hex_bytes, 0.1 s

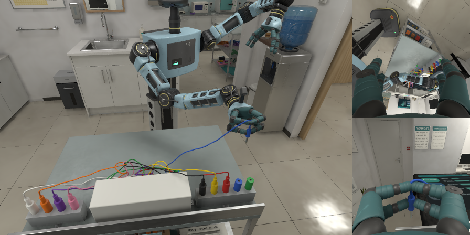R 230 384 475, 8 2 -100, -100 0 -8, 0, tips 18 -4 106, 19 6 106, -19 11 107, -19 -11 106. L 411 269 978, -33 91 -23, 57 0 -82, 112, tips 19 66 131, 19 -66 131, -19 -66 131, -19 66 131. Base. Camera 734, 0 57 82, 100 1 0

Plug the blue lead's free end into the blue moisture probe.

7FF803802800800800FFF8008008008008008008008008008008008007FC7FF801800800800000800800800800800800800800800800800800800800800
